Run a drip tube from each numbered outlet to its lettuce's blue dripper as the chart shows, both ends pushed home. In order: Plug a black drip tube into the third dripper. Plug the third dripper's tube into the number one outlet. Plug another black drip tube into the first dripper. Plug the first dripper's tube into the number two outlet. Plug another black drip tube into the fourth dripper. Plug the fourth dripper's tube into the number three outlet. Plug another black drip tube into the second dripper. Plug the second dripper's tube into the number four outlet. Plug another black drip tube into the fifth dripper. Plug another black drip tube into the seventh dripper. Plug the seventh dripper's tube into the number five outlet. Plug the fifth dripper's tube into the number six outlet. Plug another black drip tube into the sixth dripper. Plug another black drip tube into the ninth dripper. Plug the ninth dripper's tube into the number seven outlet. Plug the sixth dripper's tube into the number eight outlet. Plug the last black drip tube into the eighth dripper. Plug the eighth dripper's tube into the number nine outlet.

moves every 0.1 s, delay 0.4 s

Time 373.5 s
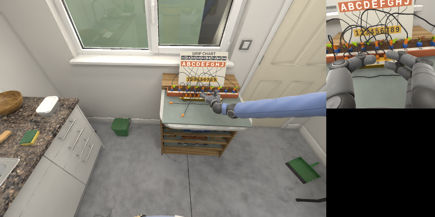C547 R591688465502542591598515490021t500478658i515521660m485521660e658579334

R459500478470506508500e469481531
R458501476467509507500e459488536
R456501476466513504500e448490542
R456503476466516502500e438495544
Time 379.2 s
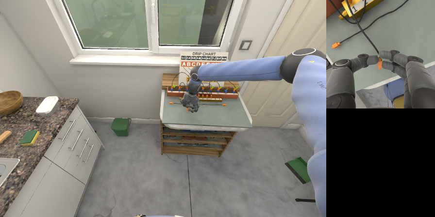C547 R556700443504597524584510446002t500484659i515505660m485514660e625563361

R539491516524489494500e549529457
R537495514523489495500e540536459
R535496515522489495500i500493496e532537463
R536499516522489495500e524541467
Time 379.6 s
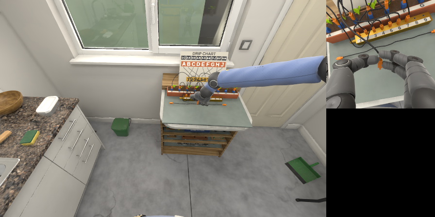C547 R574691452505581559594517469002t500485659i515504659m485514660e645558348

R537503516523489495500e513541477
R538506519523490495500e502536488
R536509524522491495500e489535502
R532513529518493496500e479533513
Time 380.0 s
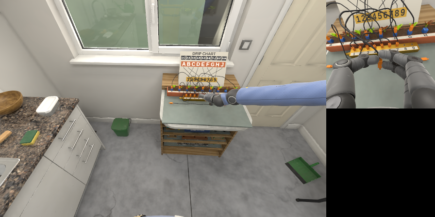C547 R590688460499558581598515490001t500485659i515504659m485513660e662570332

R524515533511495498500e473530520
R518514534506497499500
R512512529
R508510521
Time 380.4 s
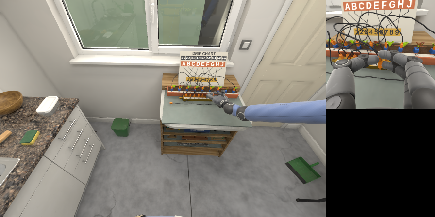C547 R605689470490532594599508508001t500485659i515504659m485513660e664583327

R504507513
R502503507
hold
hold
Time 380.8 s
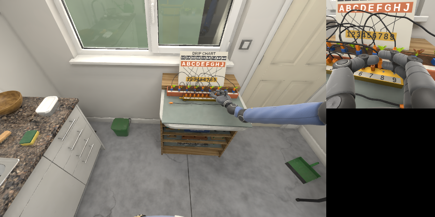C547 R614696483486522596599505514001t500485659i515504659m485513660e655592333

hold
R498499499
hold
hold
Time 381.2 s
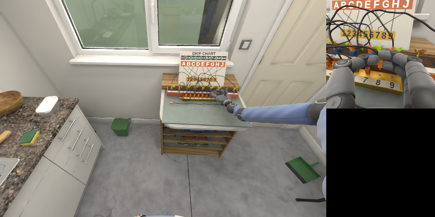C547 R616698488486522596599505514001t500485659i515504659m485513660e652595335

hold
R500502496501499500500
R501505493502498500500t500514491i500490494m500487493
R501507493503497500500t500516490i500488493m500485492
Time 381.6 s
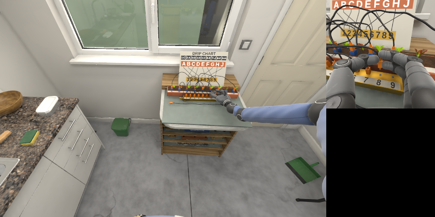C547 R616698488486522596599505513001t500485659i515504659m485513660e652595335

R501505495503497500500t500517489
R499505498502498500500m500485492
R499504501
R498501501
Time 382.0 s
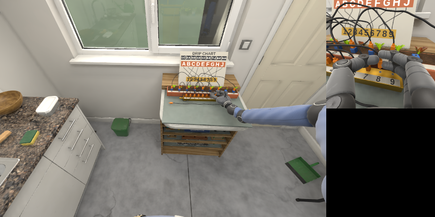C547 R616700486484521596599505515001t500485659i515503659m485513660e652597334

R499501499
hold
hold
Rt500516490m500486493
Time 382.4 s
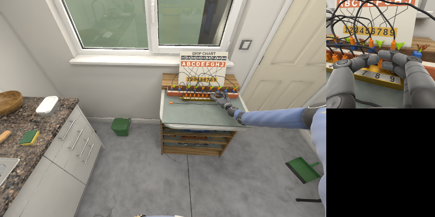C547 R616703486481519596598505518000t500485659i515503659m485513660e649601334

Rt500513492i500492495m500488494
R499500497t500511494i500493496m500490496
R500501496t500509495i500494497m500491496
R500501496i500495497m500492496
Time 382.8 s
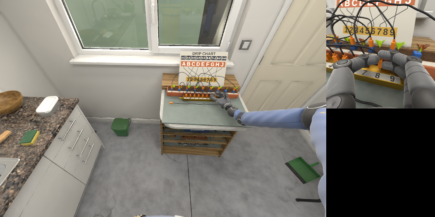C547 R616703486481519596598505518000t500485659i515503659m485513660e649602335

R500501496t500508495m500492496
Rt500508496i500496498m500492497
Rt500507496m500493497
hold
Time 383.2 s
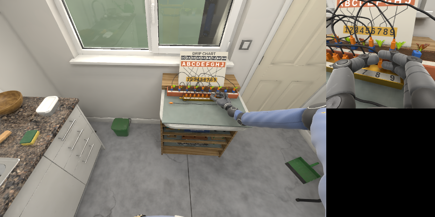C547 R617703485481518597598505518001t500485659i515503659m485513661e650601334

hold
R499502498t500511493i500493496m500489494
R499503498t500517489i500489493m500485491
Rt500519488i500487492m500483490
